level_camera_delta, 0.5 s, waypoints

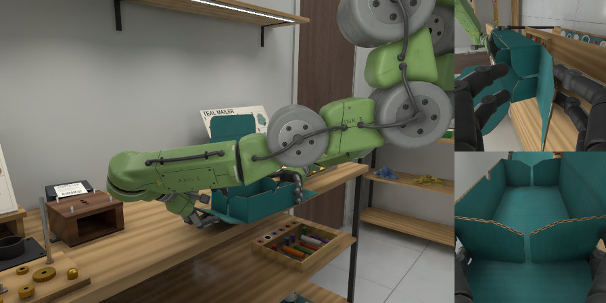R 149 347 1018, -66 24 -71, -74 0 68, 126, tips 19 -80 142, 18 77 143, -18 76 144, -18 -81 141. L -35 283 751, 58 47 67, -31 88 -35, 50, tips 18 33 147, 18 -33 147, -18 -33 147, -18 36 147. Base. Camera 377, 0 20 98, 100 1 0

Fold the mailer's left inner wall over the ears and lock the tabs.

R500501500501500500500t500507503i500492504m500484505r500512505 L527447555535496470500t500500500i500500500m500500500r500496499 B500500500
